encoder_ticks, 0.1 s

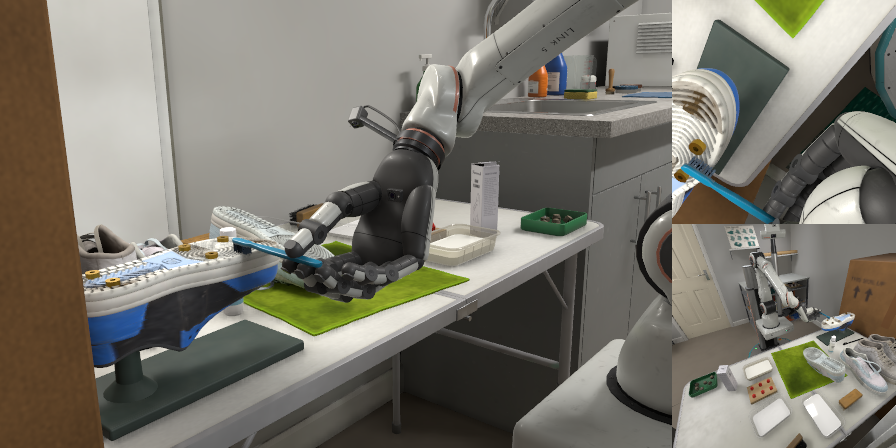R joints -8 -16 141 38 71 48, 388 286 860, 5 100 -8, -1 -8 -100, 0, tips 21 54 176, 30 74 177, 6 75 178, -18 75 173, -39 74 155. Torso joints 282. Base. Camera -112 767 1072, 66 -71 -24, -74 -67 -3
1957,1869,3652,2480,2856,2597,0,21,54,176,30,74,177,6,75,178,-18,75,173,-39,74,155,282,0,0,2048

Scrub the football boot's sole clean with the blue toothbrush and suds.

1970,1948,3549,2403,2955,2662,0,26,98,156,27,48,164,7,68,174,-17,65,168,-39,75,155,282,0,0,2048
